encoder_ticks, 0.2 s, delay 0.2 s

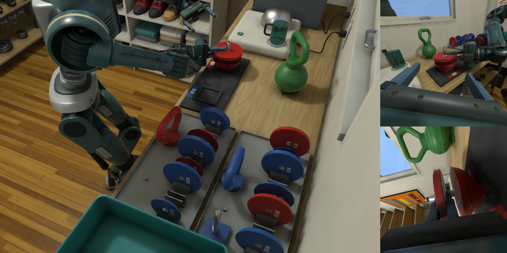R joints 68 -3 -114 75 -17 -86 26, 577 70 938, 100 0 -4, -4 0 -100, 14. L joints 44 59 -60 70 -14 62 -128, 534 269 973, 34 -94 -9, -89 -29 -35, 110. Torso joints 434. Base. Camera 214 -1071 1712, 13 68 -72, 98 -19 0
2818,2013,755,2896,1853,1069,2348,14,2549,2718,1363,2850,1886,2748,596,110,434,0,0,2048

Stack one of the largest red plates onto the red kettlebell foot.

2819,2012,748,2895,1844,1064,2358,34,2548,2720,1364,2854,1887,2747,596,110,433,0,0,2048
